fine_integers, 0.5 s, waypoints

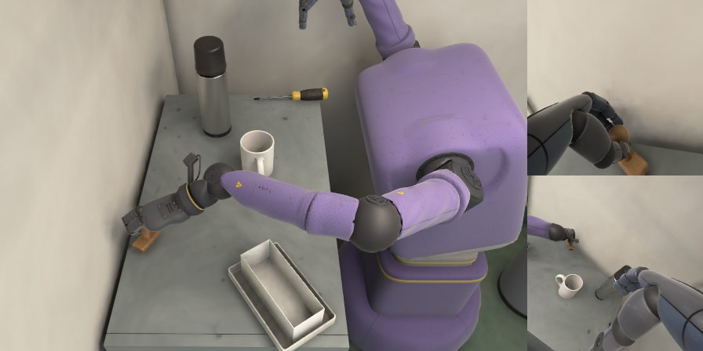R 414 17 343, 0 0 -100, 100 0 0, 83, tips 17 -11 104, 26 92 107, 7 92 107. L 792 338 67, 50 -16 -85, -73 -61 -31, 22, tips 16 -20 105, 26 -58 106, 7 -58 106. Camera 538 890 814, 1 -68 -74, -100 -1 0
41398,1654,34313,22222,22203,-38,8260,1666,-1082,10422,2632,9174,10657,718,9174,10657,79160,33803,6734,-26160,13443,-8233,2237,1600,-2047,10531,2632,-5844,10639,718,-5844,10640

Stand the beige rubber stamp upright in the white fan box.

41384,1663,34318,22220,22203,-15,8260,1666,-1081,10422,2632,9174,10657,718,9174,10657,75259,36714,11522,-26516,12286,-8112,744,1924,-4493,9735,2632,-4166,9945,718,-4867,10345
